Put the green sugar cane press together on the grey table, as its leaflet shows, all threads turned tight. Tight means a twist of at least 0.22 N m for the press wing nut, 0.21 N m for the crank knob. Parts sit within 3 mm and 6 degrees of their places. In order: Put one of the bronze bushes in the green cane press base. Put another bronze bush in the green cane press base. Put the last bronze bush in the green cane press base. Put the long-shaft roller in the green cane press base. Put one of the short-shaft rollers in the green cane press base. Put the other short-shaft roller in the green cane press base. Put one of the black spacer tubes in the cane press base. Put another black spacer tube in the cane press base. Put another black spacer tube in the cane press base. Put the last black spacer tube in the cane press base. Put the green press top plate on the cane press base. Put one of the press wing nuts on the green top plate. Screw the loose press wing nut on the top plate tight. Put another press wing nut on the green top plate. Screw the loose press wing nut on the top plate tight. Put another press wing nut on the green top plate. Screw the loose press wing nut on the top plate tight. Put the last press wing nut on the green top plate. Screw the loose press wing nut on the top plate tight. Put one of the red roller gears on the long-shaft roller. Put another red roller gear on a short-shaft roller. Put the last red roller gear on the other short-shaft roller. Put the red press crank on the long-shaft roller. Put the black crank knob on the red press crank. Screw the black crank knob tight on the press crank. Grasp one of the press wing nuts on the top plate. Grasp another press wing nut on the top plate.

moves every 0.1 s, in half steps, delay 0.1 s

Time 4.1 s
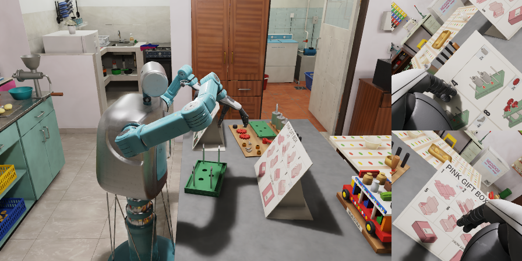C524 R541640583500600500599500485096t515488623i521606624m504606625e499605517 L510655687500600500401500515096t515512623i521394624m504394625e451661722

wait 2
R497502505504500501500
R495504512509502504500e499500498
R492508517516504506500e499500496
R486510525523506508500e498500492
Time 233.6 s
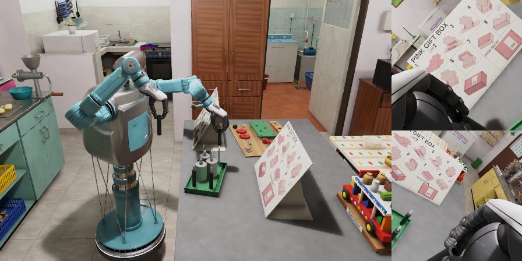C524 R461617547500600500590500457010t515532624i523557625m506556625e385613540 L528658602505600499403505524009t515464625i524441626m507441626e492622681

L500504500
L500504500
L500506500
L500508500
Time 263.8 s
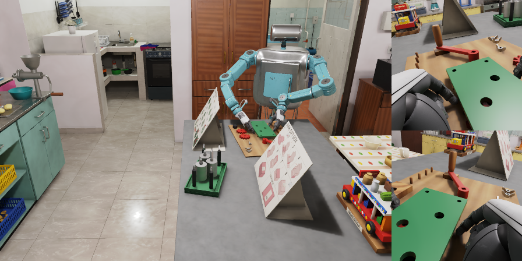C524 R592708717553585504509499400049t515503624i515590625m506544575e558651808 L624708721447585492486501599049t514497624i515410626m506456574e710641730

R511500501t501500500 L489500499
R511500501t503500500e498494499 L489498499t503499500
R513498501t504500500i501500500 L489496499t504499500
R513494501t505500500 L489492499498500501500t505499500i501499500
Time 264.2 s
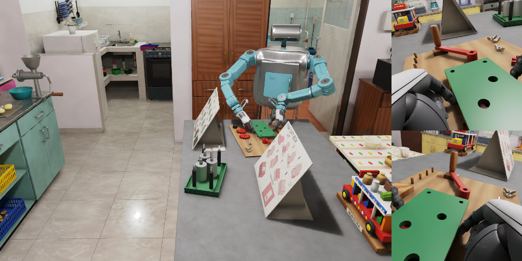C524 R592708717553585504508499400049t512503624i514590625m506544575e557650808 L623708720448585493486500599049t511497624i514410625m506456574e709640730

R513486501t506500500i502500500 L490486501t507499501
R513478501t507500500 L490478501t508499501i502499500
R513472501t508500500i503500500 L490470501t509499501
R515470500t509500501 L489466499t510499500i503500500e495478495
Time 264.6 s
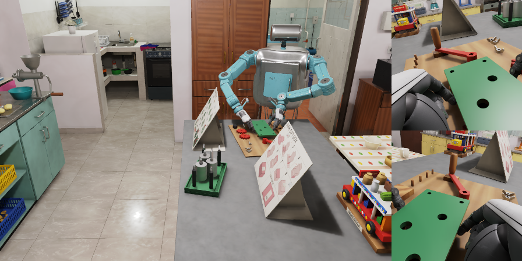C524 R593705717553585503508499400048t511504624i513591625m506544575e556648809 L623706721448585492486501599049t511497624i514410625m506456574e709640730

R515472500t510500501i504499501 L489466499
R515474500 L490468501t511499500
R515478500t511499500 L490472501t512500501i503500501
R515482500 L489478499t513500501i504500501
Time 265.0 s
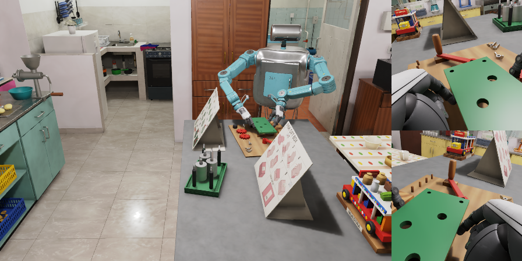C524 R592700717552585503508499400048t512504624i514591625m506544575e554646809 L623701721448585492486501599049t511496624i514409625m506456574e709636729

Rt512499500 Lt513500501
Lt513499500
R517496502t513499501 Lt509499500i502500500
Ri504498501 Lt504495500i501504500m500500499
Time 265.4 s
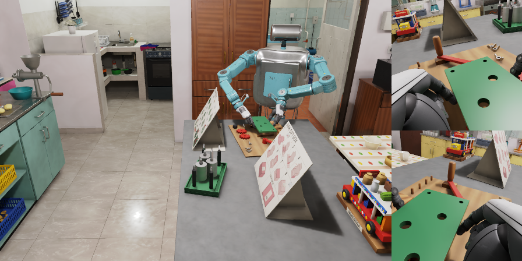C524 R592699717552585503508499400049t513503624i515591625m506544575e554645809 L623699720448585492486501599049t513497624i515409626m506456574e709635729

R519496501 L489490499t503491500i500509500m500500497
R521490502499504498500t512500500i503499500 L495484497499506502500t504493501i501507501
R526482505499510498500t503503500i501498500m500500499 L500476494499512502500t506497501i502504501m500500497
R534470509499518498500t499507500i500495500m500500497 L508468492499520502500t506500501i503502501m500500497
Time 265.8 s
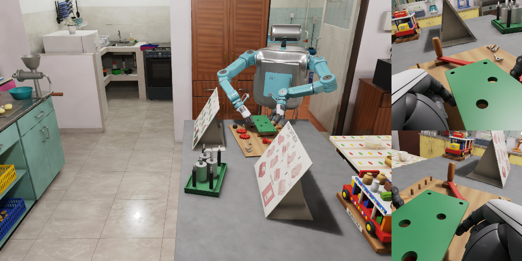C524 R593698718553585502506499400050t517502625i516589626m506544575e553644810 L623698720448585493489501599044t510492624i513411625m506456572e710635729

R541464512499524498500t499511500i500492500 L515462488501526502500t506501500i503502500m500500497
R545458514499526498500t501508500i501493500m500500497e476448504 L521458486501530502500t505501500i503501500e557454495
R548456518499528496500t502504500i502497500m500500497e484456502 L524454483498532501500t504501500m500500501
R550456517499528496500t503499500i503499500m500500497e491478505 L524452483498532501500i502500500
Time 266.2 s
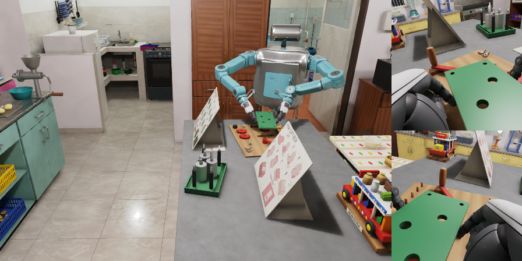C524 R599691720552585493487499401041t512509624i513586625m506544571e548636812 L629692717448585503507501600045t511494624i513412625m506456569e721628728

R552454515499528496500i503500501m500500497e500498500 L524452483501532502500t504501501m500500502
R554454514499530498500t504497501i503500501m500500499 L525454485501534502500m500500502
R555454512498530499500i503501501m500500501 L527454484498534501500i503499501
R555454512497528497500t503497500 L525454485498534501500
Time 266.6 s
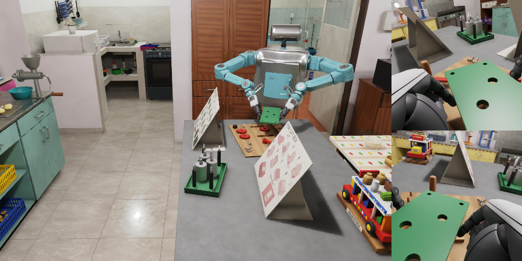C524 R608683723549585481464499407043t512508625i513588625m506544568e547634813 L636683713450586515529501596046t510495624i512412625m506456571e734618729

R557452511497528497500m500500502 L525454485501534502500m500500501
R559452511498528499500t503497500m500500502 L525454487501534502500e527444515
R558454509498528499500i502501500 L526454489500532500500t505497500i503504500
R558456507498526499500m500500502 L524454489501530502500t505494500i503506500m500500497e512450515
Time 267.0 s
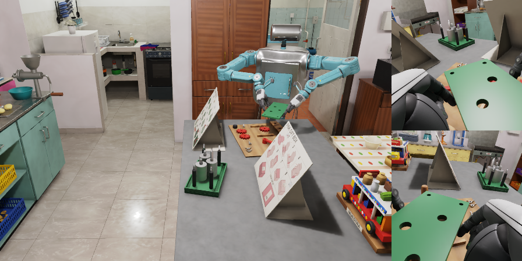C524 R617674725544584469444499417044t511507624i513588626m506544571e552636808 L643675710455586526550501586046t511494625i513411626m506456572e742608733

R554460506499526498500e548488447 L519458486499528502500i503507500e520484511
R557458503499526498500e555482445 L519458486499530502500t504497500i502504500e525514510
R561454502498528499500e566480445 L523454487499532502500t504500501i502501501m500500497e527528507
R559458502498526499500t504497500 L525458491501532502500t504502501i502499501
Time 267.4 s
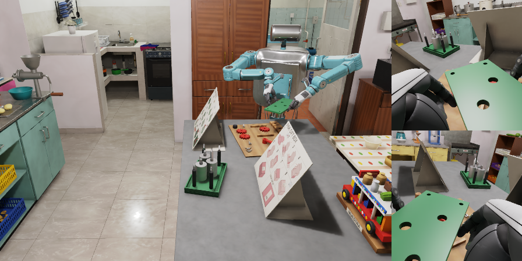C524 R628667726537584461428499430044t511507625i512588625m506544572e562634797 L649666706461586533567501574042t511491624i513414625m506456569e747604735

R552462500498522501500 L519462495501528502500t504502500m500500499
R539472500498518501500 L512472499500522500500t504502500i503499500m500500502
R529478498498512499500m500500501 L507480502500516500500m500500503
R518484497498506499500 L502486506t504503500m500500503
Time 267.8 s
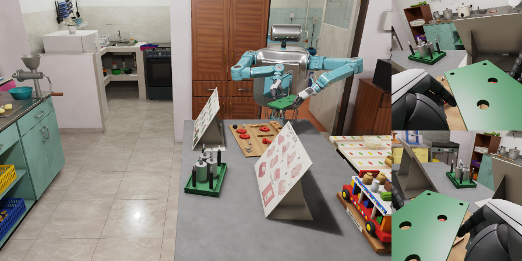C524 R636661727530584455418499443044t511507625i512588625m506544572e575631789 L654660703467586539578502562043t511492624i513413625m506456569e750609736

L498492507i503499500m500500502
R507494496i503502500 Lm500500502
Li502498500
Lt504503500
R505490496e505508503 L494492510m500500501e500508500
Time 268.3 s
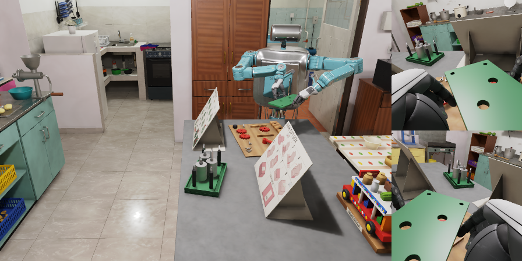C524 R638660727529584454417499445044t511507625i512588625m506544573e577631787 L654659703468586540579502561044t511493624i513413625m506456572e750609736

R505476496e515526508 L494478510e504518501
R505460496e523532514 L494464510e503516503
R505450496e530524517 L496450509e501508504
R505444496e533514516 L496444509e497500505
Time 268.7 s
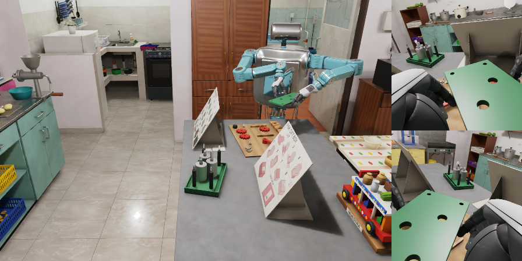C524 R638656727529584454417499445044t511507625i512588625m506544573e580635789 L654655703468586540579502561044t511493624i513413625m506456573e751612736

R503450497e529504515 L494452510e495494504
R503456495e527496515 L494458508e493488504
R503454495e529494515 L494456508e493486504
R505456496e529492515 L494458508e493486504
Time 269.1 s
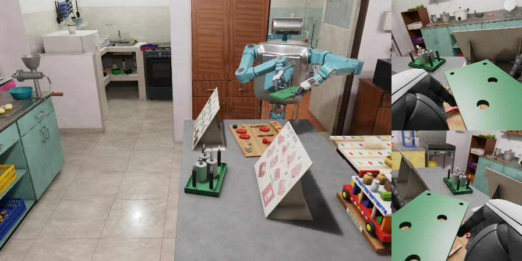C524 R638645727529584454417499445044t511507625i513588625m506544573e586636793 L655645703468586540579502561044t511493624i513413625m506456573e750610737

R505458496e531494516 L494460508e490488503
R503458495e538498518 L494458508e488492503
R503464495e541502522 L494464508e487496506
R505478496e544510525 L494478508e487506506
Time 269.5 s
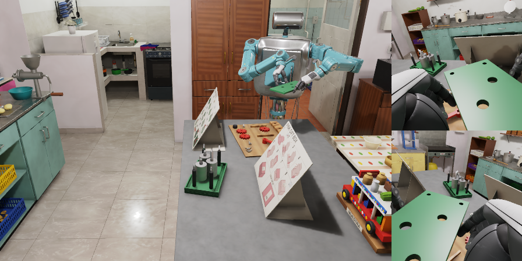C524 R638636727529584454417499445045t511506624i513588625m506544573e592635796 L655636703468586540579502561044t511493624i513412625m506456573e748607738

R505492496e536516517 L494492508e488514503
Re519512507
hold
hold
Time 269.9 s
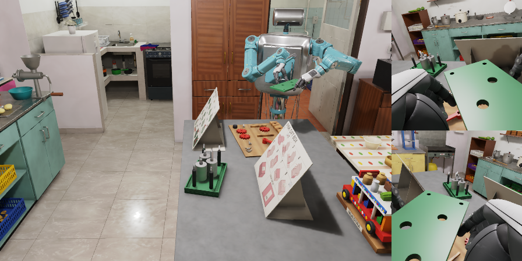C524 R638635727529584454417499445045t511506624i513589625m506544573e599638800 L655634703468586540579502561044t511493624i513412625m506456573e747609739

hold
B500499500
B501496501
B502492502
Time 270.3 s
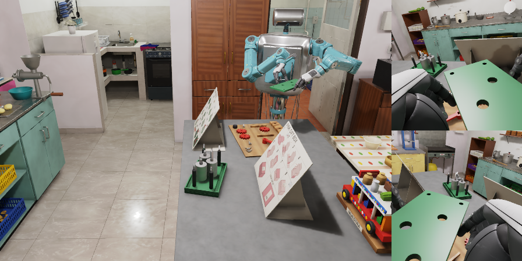C524 R637634727529584454417499445045t511506624i513589625m506544573e599638801 L654634703468586540579502561044t511493624i513412625m506456573e747609739

B502487504
B503483505
B505478506
B506474507
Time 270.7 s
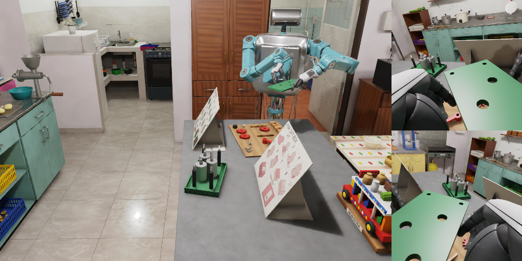C524 R634634728530584454417499444045t511506624i513589625m506544573e594638801 L651634704467586539579502562044t511493624i513412625m506456573e743609742

B506470508
B507466509
B508463511
B508459512
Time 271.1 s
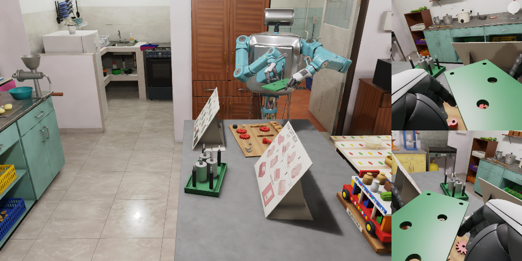C524 R623634730531584455419499442045t511506624i513589625m506544573e582638803 L641634707466586539577502564044t511493624i513412625m506456573e732609747

B509455512
B510451513
B511448514
B512446515
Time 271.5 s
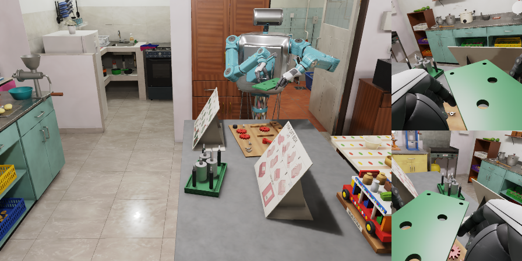C524 R608634734533584456421499439045t511506624i513589625m506544573e564638804 L627634711465586537575502567044t511493624i513412625m506456573e716609754

B513443516
B513440517
B513438517
B514436518
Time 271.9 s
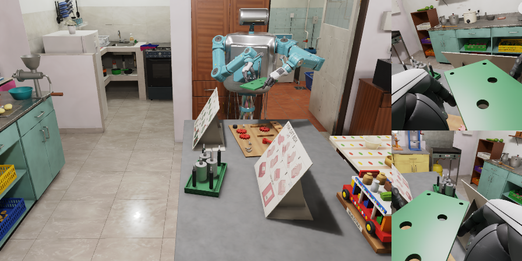C524 R588634737535584458424499435045t511506624i513589625m506544573e540638805 L608634715463586535571502570044t511493624i513412625m506456573e695609763

B514434518
B515433519
B515432519
B515430519
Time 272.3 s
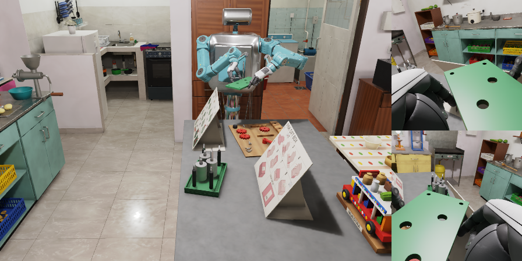C524 R564634740537584460428499431045t511506624i513589625m506544573e513638805 L586634719461586533567502574044t511493624i513412625m506456573e670609772

B515429519
B516429520
B516429520
B515429520
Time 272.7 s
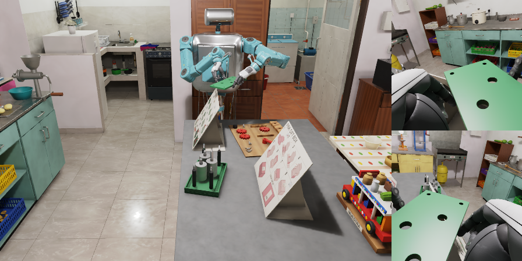C524 R539634741539584462432499426045t511506624i513589625m506544573e484638803 L561634722459586531562502578044t511493624i513412625m506456573e642609779

B515429520
B515430519
B515431519
B515432519
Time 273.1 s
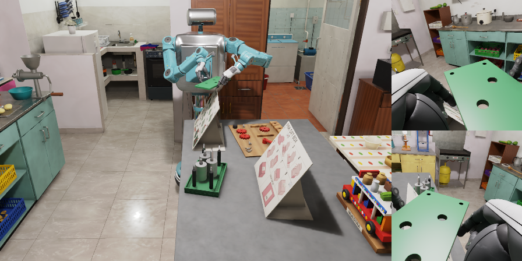C524 R514634741542584465437499422045t511506624i513589625m506544573e455638800 L537634723457586528557502582044t511493624i513412625m506456573e614609785

B515434518
B514436518
B513437518
B513439517
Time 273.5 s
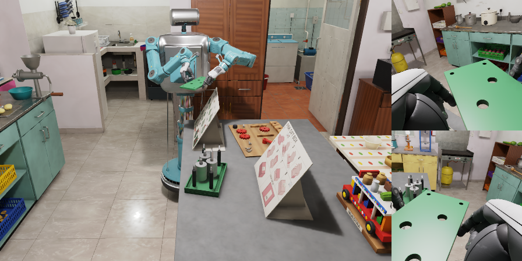C524 R490634739544584467442499419045t511506624i513589625m506544573e428638794 L514634723456586526553502585044t511493624i513412625m506456573e588609789

B513442516
B512445515
B511448514
B510451513
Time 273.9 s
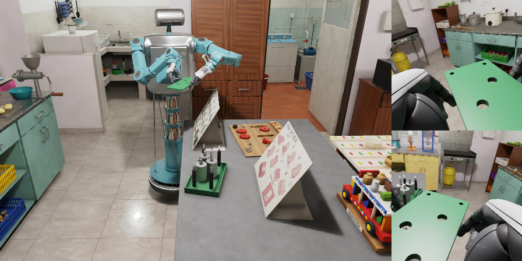C524 R469634736545584470446499416045t511506624i513589625m506544573e404638788 L494634721455586523548502588044t511493624i513412625m506456573e564609792

B509454513
B509457512
B508461511
B507465510
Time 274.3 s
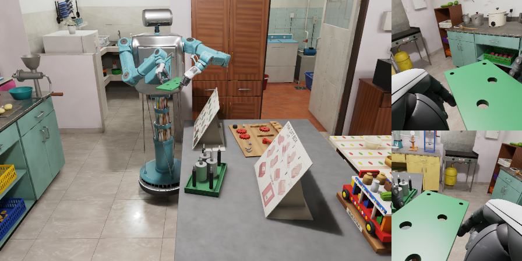C524 R453634734547584472449499414045t511506624i513589625m506544573e386638783 L479634720454586521545502589044t511493624i513412625m506456573e546609793

B507469509
B506473507
B505477506
B504482505
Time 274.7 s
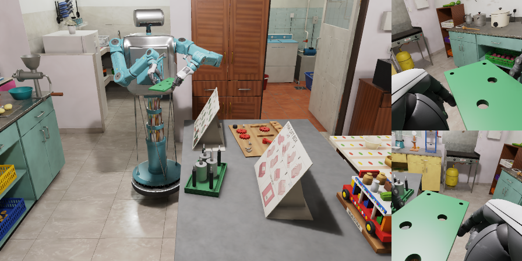C524 R442634732547584473452499412045t511506624i513589625m506544573e374638779 L468634718453586520542502591044t511493624i513412625m506456573e533609793

B503486504
B501491503
B501495501
hold
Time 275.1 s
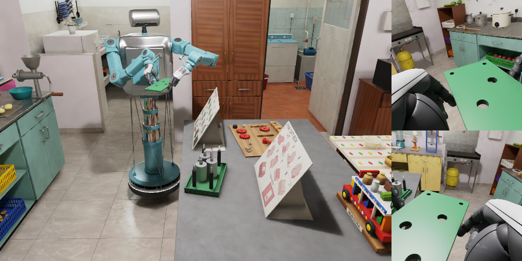C524 R437634730548584474453499412045t511506624i513589625m506544573e368638777 L463634717453586520541502591044t511493624i513412625m506456573e527609793

hold
hold
hold
hold
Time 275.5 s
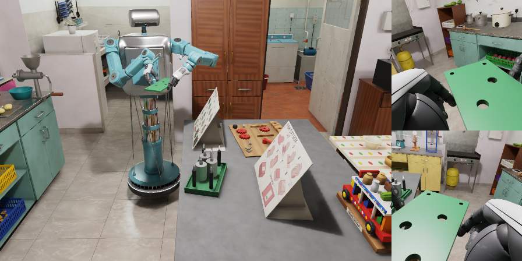C524 R437634730548584473453499412045t511506624i513589625m506544573e368638777 L463634717453586520541502591044t511493624i513412625m506456573e527609793

hold
hold
hold
B503499501
B508498503
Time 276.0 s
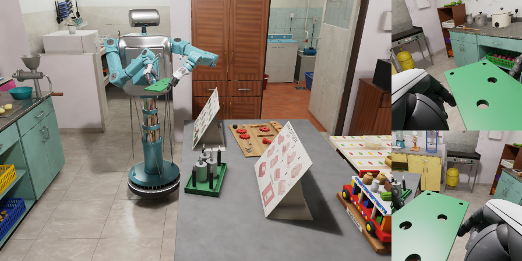C524 R436634730548584473453499412045t511506624i513589625m506544573e368638777 L463634717453586520541502591044t511493624i513412625m506456573e527609793

B514497505
B520496508
B526494510
B531492512
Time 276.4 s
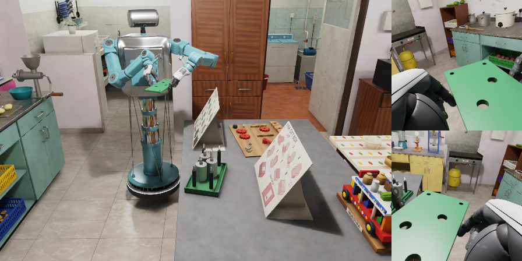C524 R437634724548584474455499411045t511506624i513589625m506544573e368638770 L464634711452586519539502592044t511493624i513412625m506456573e527609789

B536491514
B541491516
B546490517
B551489519
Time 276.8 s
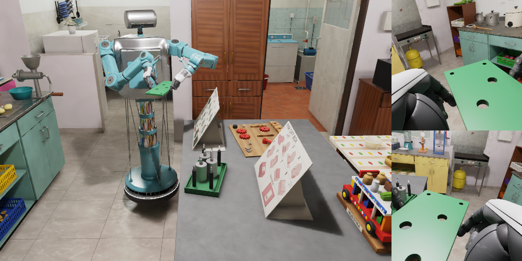C524 R440634708549584477459499409045t511506624i513589625m506544573e368638752 L467634697452586516535502594044t511493624i513412625m506456573e526609778

B554488521
B558487522
B561486523
B563486524
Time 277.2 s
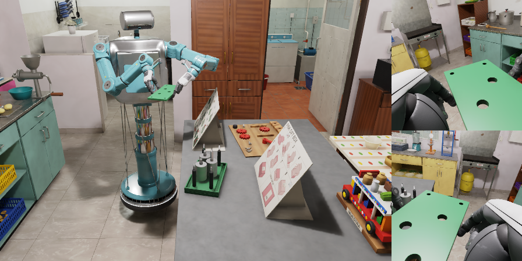C524 R444634685551584480465499406045t511506624i513589625m506544573e370638726 L472634675451586513529502596044t511493624i513412625m506456573e526609761

B566486525
B568486526
B569485527
B569485527
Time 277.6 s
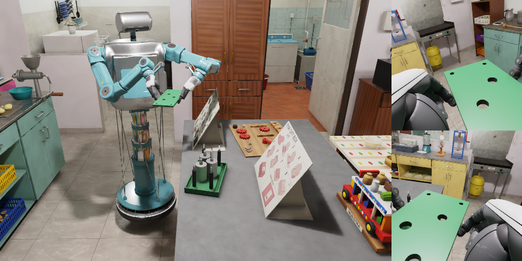C524 R452634658552584484472499404045t511506624i513589625m506544573e374638693 L481634651450586509521502598044t511493624i513412625m506456573e527609741

B569485526
B569485526
B568485526
B566486525
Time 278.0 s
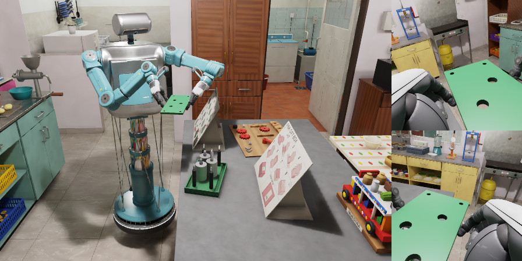C524 R462634631553584488480499402045t511506624i513589625m506544573e382638659 L491634626449586505513502599044t511493624i513412625m506456573e530609720

B565486525
B562486524
B559487523
B556488521
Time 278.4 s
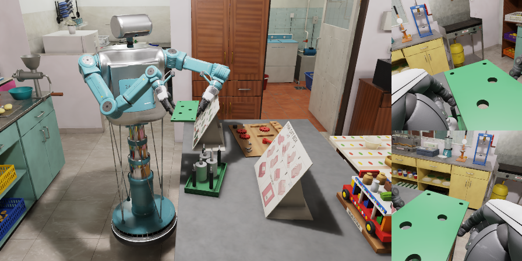C524 R474634606554584493488499401045t511506624i513589625m506544573e392638628 L503634604449586501505502600044t511493624i513412625m506456573e535609700

B553488520
B548489519
B543490517
B539491514
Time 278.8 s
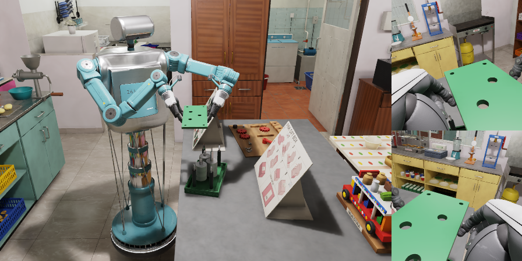C524 R485634588554584496494499400045t511506624i513589625m506544573e401638604 L514634587449586498499501600044t511493624i513412625m506456573e540609684

B534492513
B528494511
B522495509
B517496506
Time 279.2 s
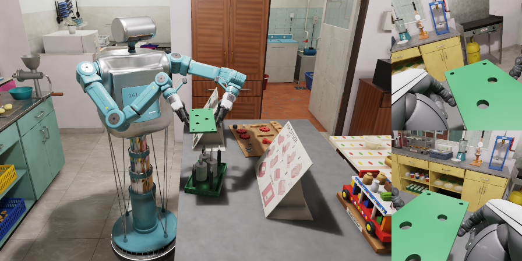C524 R492634576554584498498499400045t511506624i513589625m506544573e408638588 L521634576449586496495501600044t511493624i513412625m506456573e543609674

B511497504
B505499502
hold
hold
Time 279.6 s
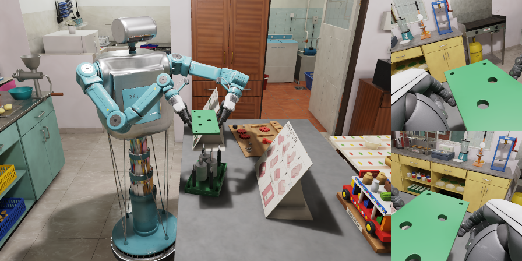C524 R494634573554584499499499400045t511506624i513589625m506544573e411638583 L523634574449586496494501600044t511493624i513412625m506456573e545609671

hold
hold
hold
Le502488501
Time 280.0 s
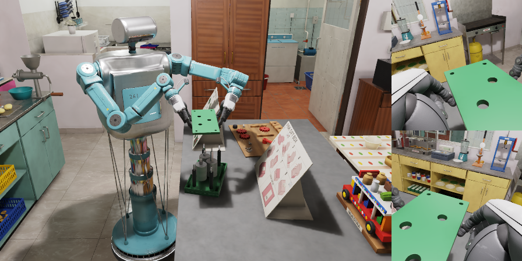C524 R494634573554584499499499400045t511506624i513589625m506544573e411638583 L523634574449586496494502600044t511493624i513412625m506456573e545609671

Le507468502
Le508460506
Le507458502
Le505460503
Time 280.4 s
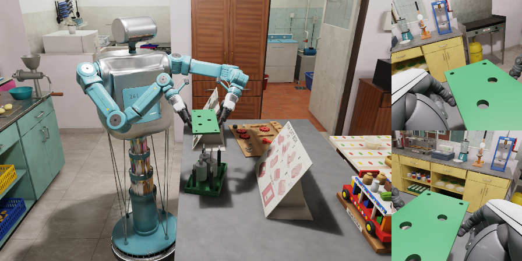C524 R494634573554584498499499400045t511506624i513589625m506544573e411638583 L523634574449586496494502600044t511493624i513412625m506456573e546604672

L490496501e503462503
Le502460501
Le501458498
Le499456498
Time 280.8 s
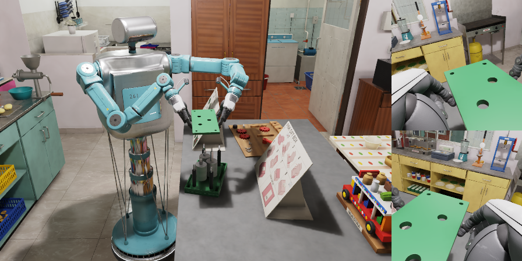C524 R494634573554584498499499400045t511506624i513589625m506544573e411638583 L523634574449586496494502600044t511493624i513412625m506456573e547595672

Le498458494
Le499462496
Re502500499 Le496464495
hold
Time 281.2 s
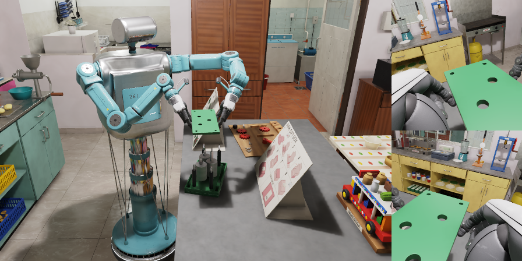C524 R494634573554584498499499400045t511506624i513589625m506544573e411638583 L523634574449586495494502600044t511493624i513412625m506456573e546587672

Le498486499
hold
hold
hold
